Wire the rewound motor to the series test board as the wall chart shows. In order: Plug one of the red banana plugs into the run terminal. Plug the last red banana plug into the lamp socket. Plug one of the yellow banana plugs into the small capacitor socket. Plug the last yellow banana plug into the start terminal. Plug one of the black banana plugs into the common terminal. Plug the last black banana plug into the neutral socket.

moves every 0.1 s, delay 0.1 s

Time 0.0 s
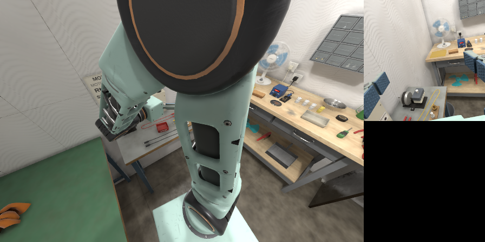C545 R495571364562508578578502438138e504502280

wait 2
R497502502501499501500
R493506504501499502500
R488511507502498504500
R483516510502496506500e488505515
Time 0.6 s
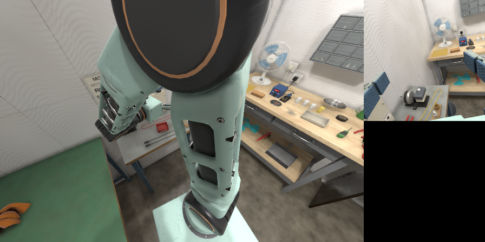C545 R493572365561508579579504438138e503502281

R479521512502496508500e486506520
R477527513502496510500e484509524
R474534514502495512500e484511528
R472541515501495515500e485514533
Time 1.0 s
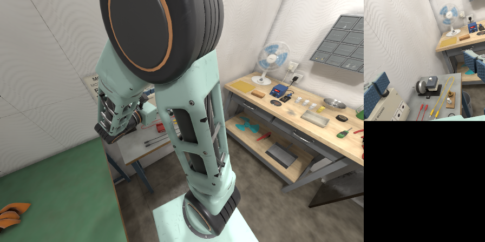C545 R483583370555512582581517443138e496505290

R470547514499495518500e488516537
R469553513498496522500e491519541
R470556510497499525500e496523544
R469560508495501529500e501527547
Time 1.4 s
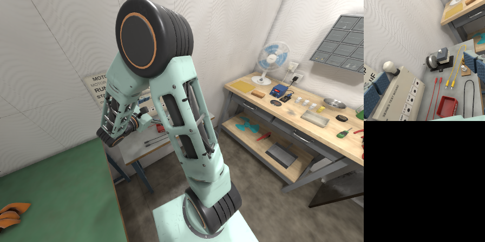C545 R470604376545527585575540447138e490513306

R469560505494503532500e508529548
R469556502493506534500e514531547
R468551501492509536500e520534546
R468544501492512538500e527536544
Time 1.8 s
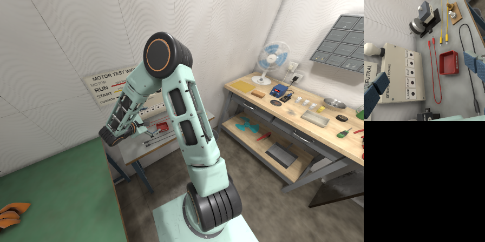C545 R456630378532553579544565438138e492526328

R469535503492516539500e532537540
R470526505491519539500e536538536
R472517509492521538500e539539532
R477508513493521536500e540537525
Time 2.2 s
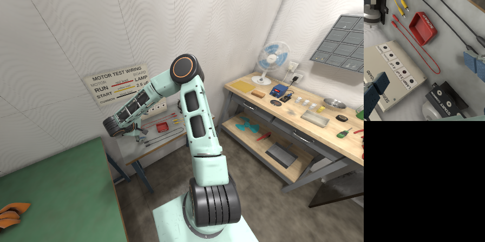C545 R442644379514575565485566426138e505543345

R481501518493523536500e542537520
R485494522493523533500e540534515
R491490523494521529500e536533511
R495488524495520527500e534529507
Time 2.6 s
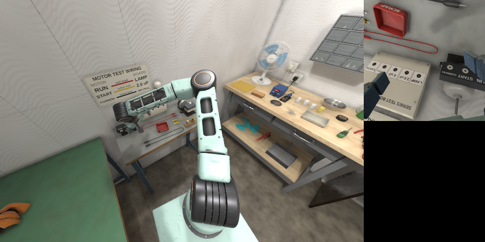C545 R434644387494583555432537436138e521559354

R500488524496518523500e529525504
R502488522497515519500e524522502
R503490517497512514500e518517501
R503492513498509510500e513512500
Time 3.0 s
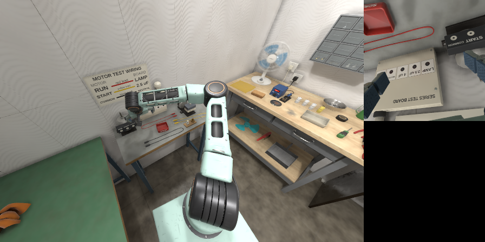C545 R434639397481583553411507456138e534571357

R502496508499505506500
hold
hold
hold
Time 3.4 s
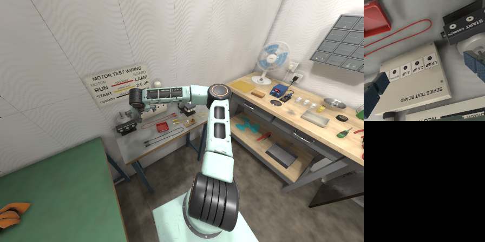C545 R434637400478582553407500462138e538574357

hold
R510502509501503500460
R521506518501508500460
R528508520500515500460e504505500
R529510517500521500460
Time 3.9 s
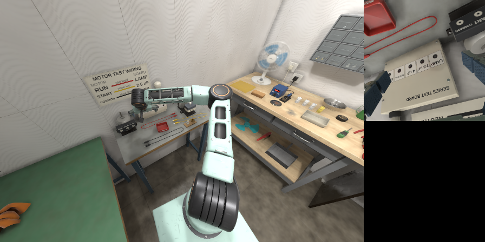C545 R439638404481582555405500467128e540574356

R530512515501526500460
R531512514502528500460
R531513513501528500460e487508504
R532513514501528500460e488511504
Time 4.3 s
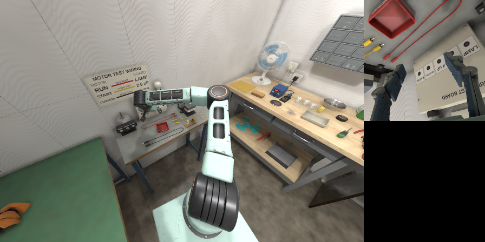C545 R452643411502581559400500504072e538576357

R530514517501528499467e484510504
R528513520501529499500e480509504
R522512524501529499500e474512504
R519512527501528499500e468514504
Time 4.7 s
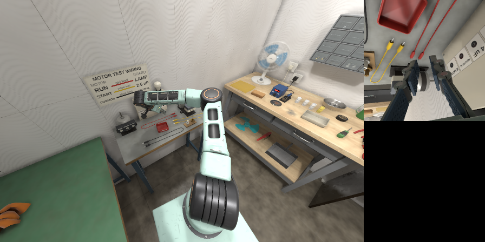C545 R465648418527580553411500545024e531580359

R514511528501526499500e462515503
R510509528501524499500
R508511528501520499500
R506513527501514499500
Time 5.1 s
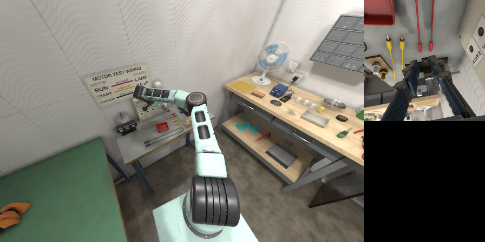C545 R472653431548579538437500577024e514586360

R506514522501508500500
R505514515
R502508508
R500503503501499500500
